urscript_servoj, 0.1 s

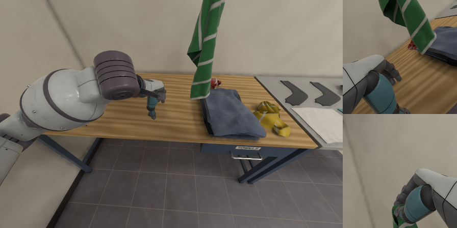R joints 128 58 -62 108 89 -30 65, 745 -103 1444, 21 91 -36, 86 1 51, 0, tips 20 48 153, 30 65 155, 6 59 154. L joints 92 47 -52 140 45 -97 62, 600 100 997, 13 -2 -99, -97 18 -13, 75, tips 21 -10 153, 30 -106 155, 6 -106 155. Torso joints 373. Base. Head 5 45. Camera 236 8 1325, 70 6 -71, 9 -100 0
servoj([2.2299, 1.0135, -1.0856, 1.8784, 1.5604, -0.5257, 1.1272]) # right
rq_move(255) # right
set_thumb([0.020, 0.048, 0.153]) # right
set_index([0.030, 0.065, 0.155]) # right
set_middle([0.006, 0.059, 0.154]) # right
servoj([1.5981, 0.8274, -0.9102, 2.4401, 0.7809, -1.6970, 1.0849]) # left
rq_move(94) # left
set_thumb([0.021, -0.010, 0.153]) # left
set_index([0.030, -0.106, 0.155]) # left
set_middle([0.006, -0.106, 0.155]) # left
set_torso([0.373])
set_base([0.000, 0.000, 0.0000])
set_head([0.0875, 0.7854])

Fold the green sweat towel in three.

servoj([2.2292, 1.0129, -1.0856, 1.8769, 1.5621, -0.5254, 1.1249]) # right
set_thumb([0.025, 0.077, 0.141]) # right
set_index([0.028, 0.043, 0.145]) # right
set_middle([0.007, 0.052, 0.150]) # right
servoj([1.5981, 0.8268, -0.9107, 2.4386, 0.7808, -1.6966, 1.0841]) # left
set_base([-0.010, 0.029, -0.0013])
